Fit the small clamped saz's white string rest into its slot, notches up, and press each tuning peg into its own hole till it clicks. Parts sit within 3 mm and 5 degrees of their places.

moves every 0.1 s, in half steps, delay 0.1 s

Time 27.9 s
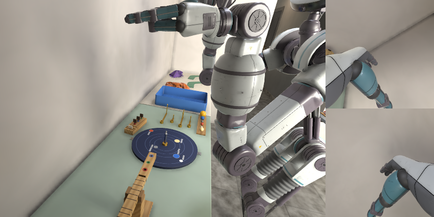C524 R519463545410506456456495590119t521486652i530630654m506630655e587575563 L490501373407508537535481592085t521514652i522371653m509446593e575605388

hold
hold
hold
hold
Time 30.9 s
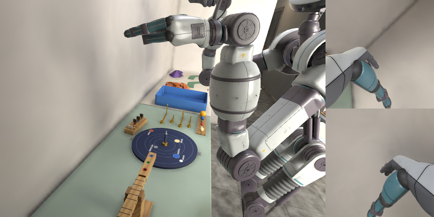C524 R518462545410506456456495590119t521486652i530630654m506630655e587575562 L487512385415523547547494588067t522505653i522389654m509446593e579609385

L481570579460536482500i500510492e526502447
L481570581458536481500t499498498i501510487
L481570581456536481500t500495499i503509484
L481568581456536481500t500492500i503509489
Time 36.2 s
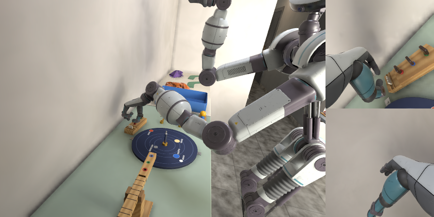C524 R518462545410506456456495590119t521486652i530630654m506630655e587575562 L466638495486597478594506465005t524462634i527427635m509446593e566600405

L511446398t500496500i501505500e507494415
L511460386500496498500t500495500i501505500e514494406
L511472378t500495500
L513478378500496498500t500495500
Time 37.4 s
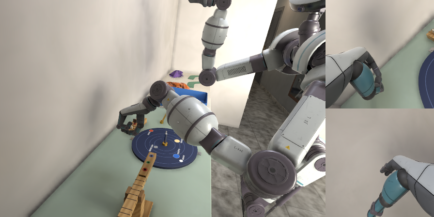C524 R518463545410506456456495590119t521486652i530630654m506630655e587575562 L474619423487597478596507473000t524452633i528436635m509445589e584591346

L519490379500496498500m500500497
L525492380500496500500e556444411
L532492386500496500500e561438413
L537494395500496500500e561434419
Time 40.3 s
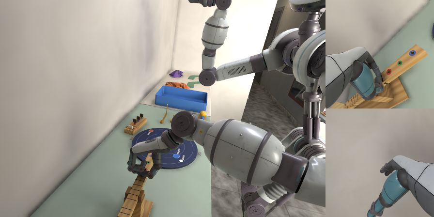C524 R518462545410506457456495590119t521486652i530630654m506630655e587575562 L493627373489597476597506478000t524452633i528435635m509445586e615567309

L500464502t500512502i498485501m500500503
L499446508t500516499i497479500m500498504
L494436521t500515500i498483500m500500503
L486450558m500501504
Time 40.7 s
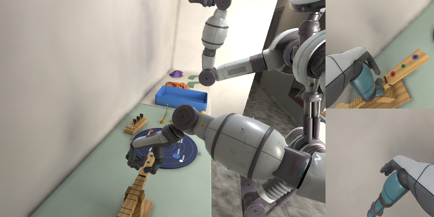C524 R518462545410506457456495590119t521486652i530630654m506630655e587575562 L493620374489597476597506478009t524463634i526421636m509445589e614564308

L478472595500502500500
L473490616500504500500
L471498622
L473506622500504500500
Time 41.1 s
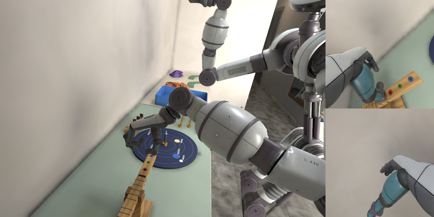C524 R518462545410506457456495590119t521486652i530630654m506630655e587575562 L489613392489597477597506477021t524471633i525413635m509446592e603575319

L473510622500504500500e434554592
L473510622500504500500
L473512622500504500500
L473518622500506502500
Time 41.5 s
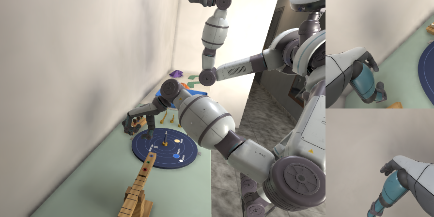C524 R519462545410506457456495590119t521486652i530630654m506630655e587575562 L483614418489597477596505474021t524471633i525413635m509446592e588588339

L473518620500506502500
L475518620
L475518620500504502500e455518598
L473522620500506502500
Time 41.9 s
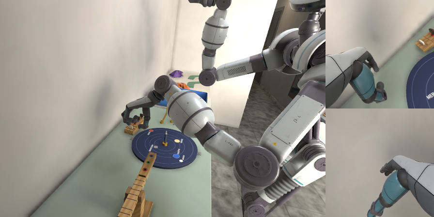C524 R518462545410506457456495590119t521486652i530630654m506630655e587575562 L477618444488597477596505471021t524471633i525413635m509446592e577596361

L473524618500506502500
L475528618500504500500
L474532614500504500500
L477538603500504502500
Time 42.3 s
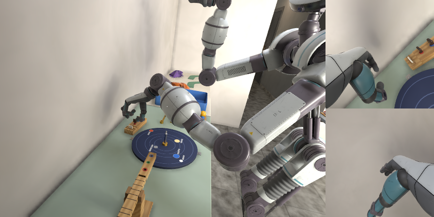C524 R518462545410506457456495590119t521486652i530630654m506630655e587575562 L471623470488597477595505468021t524471633i525413635m509446592e569598383

L481542587e488502572
L485550566502502502500
L487552546502502502500
L493552531
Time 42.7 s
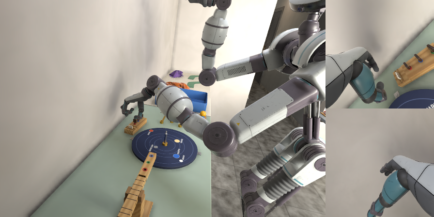C524 R518462545410506457456495590119t521486652i530630654m506630655e587575562 L467632490487596477594505466021t524471633i525413635m509446592e565598401

L494540523
L497524512
hold
L500502498500502500500
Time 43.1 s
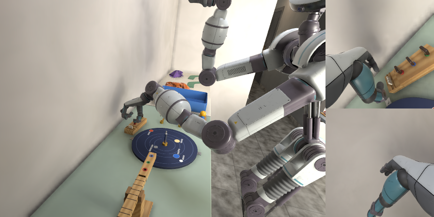C524 R518463545410506457456495590119t521486652i530630654m506630655e587575562 L466640495487597478594505465021t524471633i525413635m509446592e566600407

hold
hold
L502518500
L502534500
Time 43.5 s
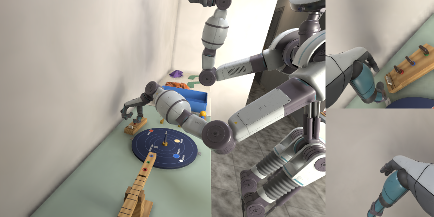C524 R518462545410506457456495590119t521486652i530630654m506630655e587575562 L466641495486597478593505465021t524471633i525413635m509446592e566600406

L504544500
L500540498
L500536500
L500528500
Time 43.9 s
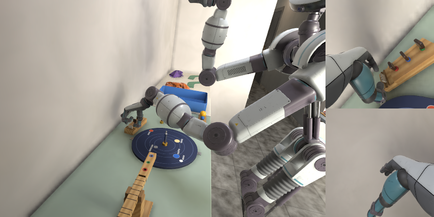C524 R518462545410506457456495590119t521486652i530630654m506630655e587575562 L466649495486597478593505465021t524471633i525413635m509446592e568602407

L500514500
hold
hold
L498498500t500498500i500502500
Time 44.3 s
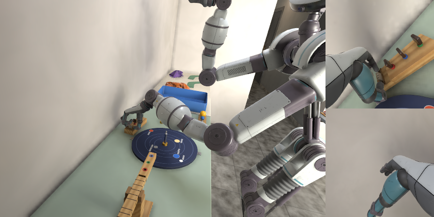C524 R519462545410506457456495590119t521486652i530630654m506630655e587575562 L466652495486597478593505465021t524471633i525413635m509446592e569603407

L498496500t501495500i501505500
L498496500i501505500
Li500505500
Lt500498500i500505500
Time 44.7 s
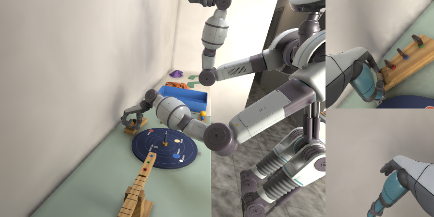C524 R518463545410506457456495590119t521486652i530630654m506630655e587575562 L466652495487597478593505465015t524467633i526418635m509446592e569603407

Li501505500
Lt500498500i501505500
Lt500501499i500501499
Lt500498499i500502498m500500498
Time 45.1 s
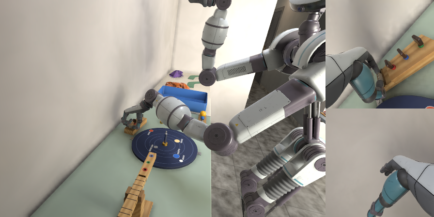C524 R518462545410506457456495590119t521486652i530630654m506630655e587575562 L466652495486597478593505465011t524466633i527422636m509446592e569603407

L500500500t501495498i501504497m500501496
L500496500
L500480500t500494498i501506498m500500496e493492491
L500460500m500500496e489486489
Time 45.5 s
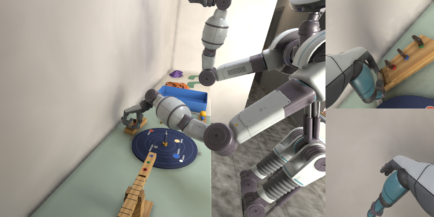C524 R518463545410506457456495590119t521486652i530630654m506630655e587575562 L466651495486597478593505465009t525464633i527423634m509447589e569603407

L500438500m500500496e485484492
L501426492m500500496e485482488
L504422463500498500500e490484463
L506428429i501506498m500500496
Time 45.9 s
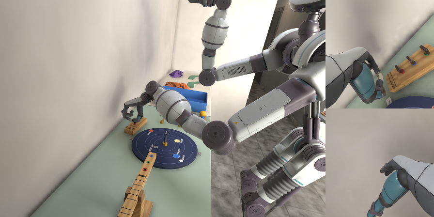C524 R518463545410506456456495590119t521486652i530630654m506630655e587575562 L466637494486597478593506465009t524464633i526423635m509446583e566600405

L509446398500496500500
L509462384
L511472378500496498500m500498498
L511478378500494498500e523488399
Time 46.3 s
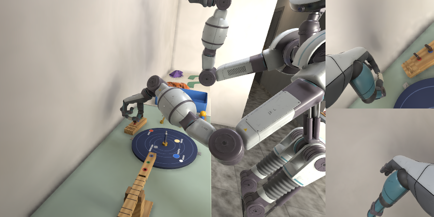C524 R518463545410506456456495590119t521486652i530630654m506630655e587575562 L468626472486596478594506467009t524464633i526423635m509446580e568598388

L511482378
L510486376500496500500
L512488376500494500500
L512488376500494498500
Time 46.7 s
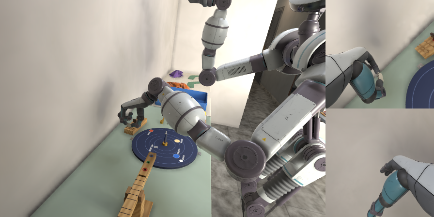C524 R518463545410506456456495590119t521486652i530630654m506630655e587575562 L470622446486597478595507470010t524464633i527423635m509444579e574596367

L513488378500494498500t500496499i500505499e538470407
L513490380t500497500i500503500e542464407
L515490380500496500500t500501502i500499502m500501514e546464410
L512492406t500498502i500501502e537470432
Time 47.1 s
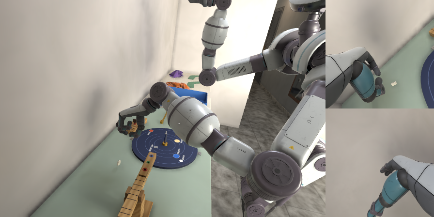C524 R518462545410506456456495590119t521486652i530630654m506630655e587575562 L473619419487597478596507473000t524458631i527430633m509445579e583590346

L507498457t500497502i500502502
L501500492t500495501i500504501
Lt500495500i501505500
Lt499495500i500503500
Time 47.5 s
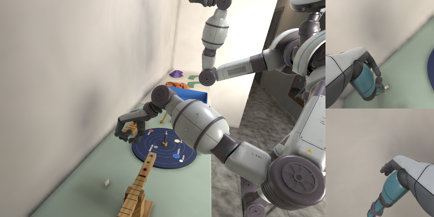C524 R519462545410506457456495590119t521486652i530630654m506630655e586575562 L475619410487597478596507474000t525455633i527432636m509446592e589586337

Lt500496500i500502500
Lt500496500
L498500496500502500500t500500499i500502499
L487500487500516500500t500506500i500496499
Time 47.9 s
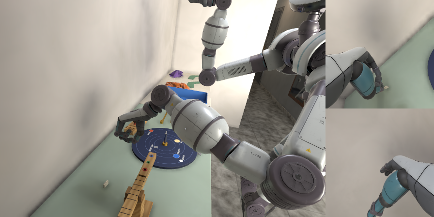C524 R519462545410506456456495590119t521486652i530630654m506630655e586575562 L475619410487597478596507474000t524451634i528434636m509446593e588586337

L475500475500530500500t500514502i498486500
L470502467500542500500t500518500i497480500
L470506463500548500500i498484500
L470510467502552500500t500508499
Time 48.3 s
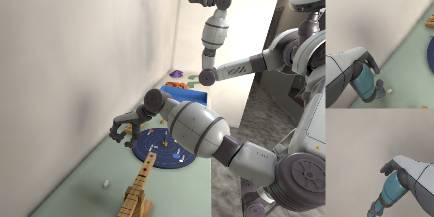C524 R518462545410506456456495590119t521486652i530630654m506630655e586575562 L470619405483596480587506452015t524467634i526418636m509445593e589581332

L473514471502552500500
L477522474500552500500t500501500
L479528476500550498500
L481528478502550498500
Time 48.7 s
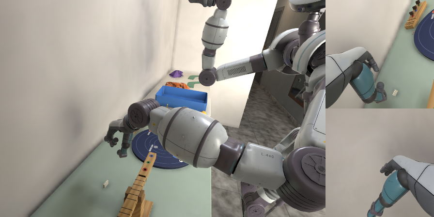C524 R518463545410506457456495590119t521486652i530630654m506630655e587575562 L464623399477597488563505422022t524471634i525413635m509445593e588574328

L484530482502550500500
L484532482500550500500
L486534483500552500500
L486534485500552500500
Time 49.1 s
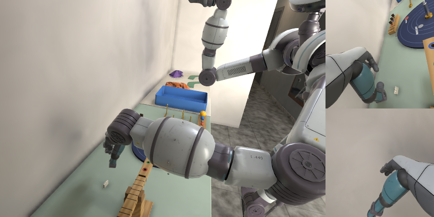C524 R519462545410506457456495590119t521486652i530630654m506630655e586575562 L461630396475597498530506405022t524471634i525413635m509445593e584574331

L487538487498550498500
L484540486498550498500
L486542485498550498500
L489546489498548500500
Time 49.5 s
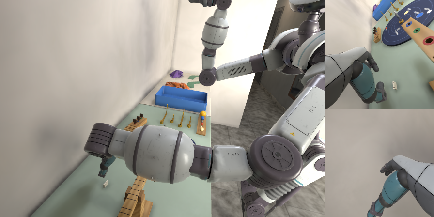C524 R518462545410506457456495590119t521486652i530630654m506630655e586575562 L458638393476597509492507401022t524471634i525413635m509445593e574577343

L491548491496542500500
L495544494496526498500
L498534498
L500520500
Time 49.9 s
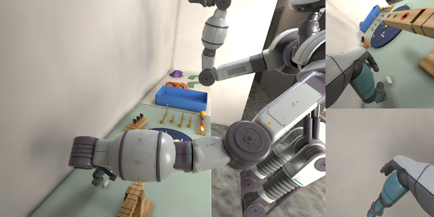C524 R518463545410506457456495590119t521486652i530630654m506630655e586575562 L456647392479597515467507406022t524471634i525413635m509445593e563575357

hold
L500500498
hold
L500504500
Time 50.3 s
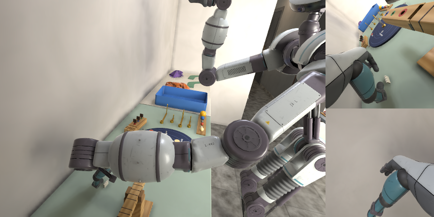C524 R519462545410506457456495590119t521486652i530630654m506630655e586575562 L457649392479597513468506406022t524471634i525413635m509445593e563575359

L500516502
L500532502500498500500
L500542502
L500542500
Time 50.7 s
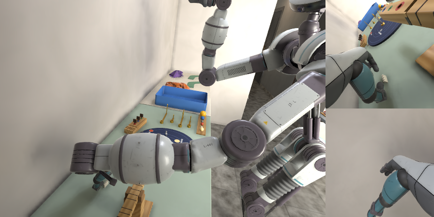C524 R518463545410506457456495590119t521486652i530630654m506630655e587575562 L457654392479597513468506405022t524471634i525413635m509445593e562576360

L500534500
L500526500
L500514500
hold
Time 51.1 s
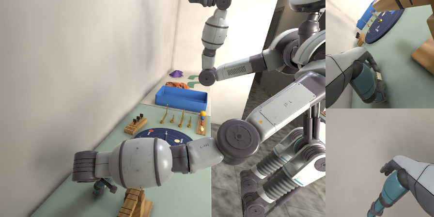C524 R518462545410506457456495590119t521486652i530630654m506630655e586575562 L457660392479597513469506405022t524471633i525413635m509445593e561578365

hold
L500502500
Lt500499500i500502500
L498498502i500501499
L498492504t501497500i501504499m500500498
L498492504t501494499i501505498m500501496
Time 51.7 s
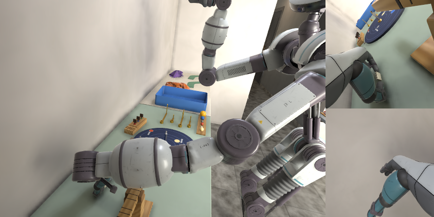C524 R518463545410506457456495590119t521486652i530630654m506630655e587575562 L457660392479597513468506405020t524470633i525414635m509445593e561578365

Lt501494498i501506498
Lt500501500i500499501m500500502
Lt499502501i499497502
hold
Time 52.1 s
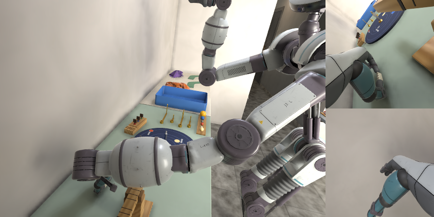C524 R518462545410506457456495590119t521486652i530630654m506630655e586575562 L457659392479597513468506405014t524466632i526418634m509446591e561578364

Lt500501501
Lt500499500i500502500
L500498500t501495500i501505500
L500496500t500495500
Li501505500
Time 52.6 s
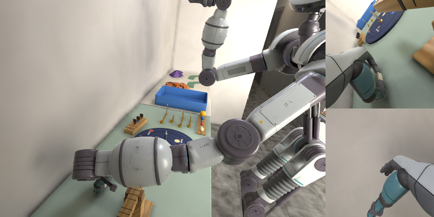C524 R518462545410506457456495590119t521486652i530630654m506630655e586575562 L456659393479597513468506405012t524465633i526419635m509446592e561578364

Lt500502500i500501500
Lt500500499i500503499m500500499
Lt501497498i501504498m500501496
Lt501495498i501505498
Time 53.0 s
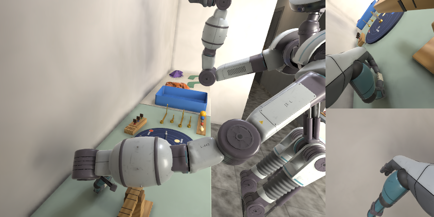C524 R518462545410506457456495590119t521486652i530630654m506630655e586575562 L456659392479597513469506405011t524465633i526421635m509446592e561578364

Lt501494498i501506498m500500496
Lm500500496
Lt501494498m500500496
L500498500m500500496
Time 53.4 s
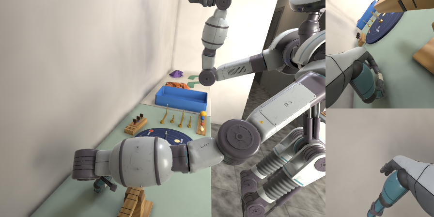C524 R518462545410506457456495590119t521486652i530630654m506630655e586575562 L456659392479597513468506405009t524464633i527422635m509446586e561578364

L500490500m500500496
L500476500
L502460500500498500500m500499497
L502448500500492500500e519492458
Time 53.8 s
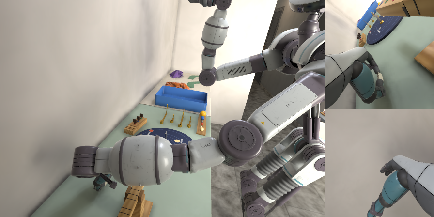C524 R518463545410506456456495590119t521486652i530630654m506630655e586575562 L456655393479597513469506405009t525464633i527422635m509446582e562577363

L502436500500478500500e533494438
L502428500502464500500m500499498e546498426
L504428500502458502500e554498422
L506428497502454502500
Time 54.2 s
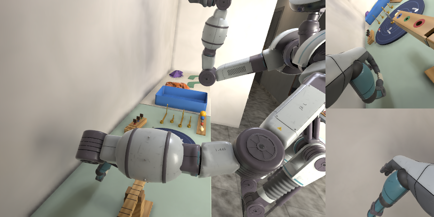C524 R518463545410506456456495590119t521486652i530630654m506630655e587575562 L457641392477597508488505401010t525464633i526422635m509445579e569576350

L511434495502452502500
L517440492504452502500
L523448487504454502500
L528454481502454502500
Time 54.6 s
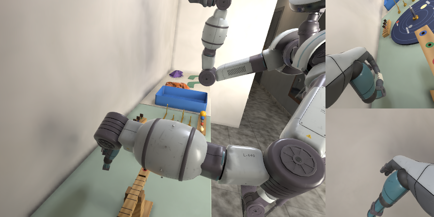C524 R518463545410506456456495590119t521486652i530630654m506630655e586575562 L459627391475597499523505403010t525464633i526422635m509444578e580574335

L534464476502454500500
L539472473502454500500
L541480473502454502500
L543484473502452502500
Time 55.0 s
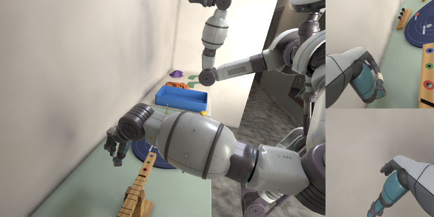C524 R518462545410506456456495590119t521486652i530630654m506630655e586575562 L467620385476597491555505417010t525464633i526422635m509444578e592567321

L547486473502452500500
L549488472502454500500
L554492476502454500500
L556496478500454500500
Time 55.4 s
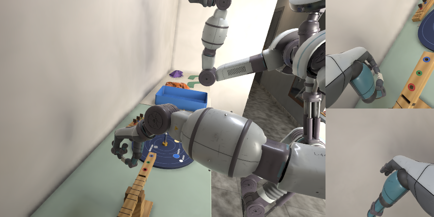C524 R518462545410506456456495590119t521486652i530630654m506630655e586575562 L477617379480597484580507441010t525464633i526422635m509444578e602559311

L560502479500454500500
L561510483500456500500
L549520488500464500500e521490488
L535528490500472500500
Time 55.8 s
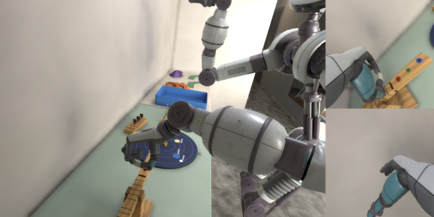C524 R519462545410506456456495590119t521486652i530630654m506630655e586575562 L490618375486597479595507470010t525464633i526422635m509444578e610554305

L517532494500482498500
L506532499500490498500
L498518500
L500506500
